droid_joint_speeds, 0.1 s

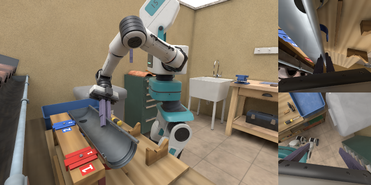R joints 21 126 12 119 -43 100 -150, 261 -355 422, 0 0 -100, 0 -100 0, 128. L joints 116 39 -139 112 83 -100 -162, 390 417 182, -10 75 -66, -76 -49 -43, 9. Torso joints 369. Base. Camera 302 930 438, -9 -97 -24, -100 9 1

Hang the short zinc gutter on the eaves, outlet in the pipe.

[-0.01, 0.00, 0.00, -0.01, 0.00, 0.00, 0.00, 0.00, 0.00, 0.00, 0.00, -0.01, 0.00, 0.00, 0.00, 1.00, -0.001, 0.000, 0.000, 0.00]
